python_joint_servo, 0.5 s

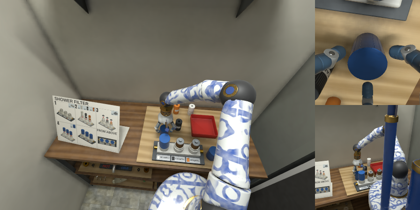R joints 17 54 50 103 -54 50 -9, 506 151 89, 0 1 -100, 39 92 1, 69, tips 0 -42 146, 37 21 147, -37 21 147. Torso joints 555. Base. Head 5 47. Camera 20 157 819, 68 5 -73, 8 -100 0
arm.servo_j([0.301, 0.951, 0.865, 1.790, -0.937, 0.867, -0.152])
arm.gripper.move(0.069)
arm.move_thumb(0.000, -0.042, 0.146)
arm.move_index(0.037, 0.021, 0.147)
arm.move_middle(-0.037, 0.021, 0.147)
torso.move(0.555)
base.move(0.000, 0.000, 0.000)
head.move(0.079, 0.822)

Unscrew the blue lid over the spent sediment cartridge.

arm.servo_j([0.384, 0.774, 0.988, 1.831, -0.769, 0.979, -0.076])
arm.gripper.move(0.067)
arm.move_thumb(0.000, -0.041, 0.147)
arm.move_index(0.036, 0.021, 0.147)
